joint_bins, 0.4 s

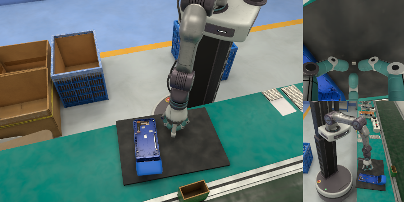R joints -9 73 91 7 -70, 474 70 772, 15 2 -99, 17 98 5, 18, tips 0 -16 111, 13 8 112, -14 8 111. Torso joints 697. Camera 930 231 1486, -57 -32 -76, -49 87 0

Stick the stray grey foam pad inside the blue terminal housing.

128 136 121 126 128 38 128 128 128 128 128 128 128 128 128 128
